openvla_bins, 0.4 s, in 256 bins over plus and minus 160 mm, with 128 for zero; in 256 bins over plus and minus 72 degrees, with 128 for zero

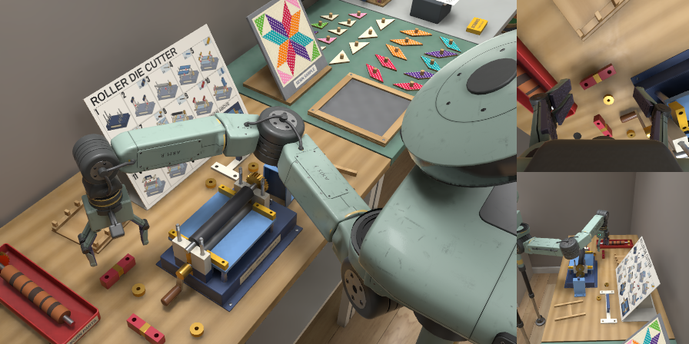R -290 156 1196, 0 73 68, 91 -27 30, 98. Base. Camera 1022, 1 -73 -68

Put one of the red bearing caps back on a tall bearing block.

121 138 135 129 108 109 209 128 128 128
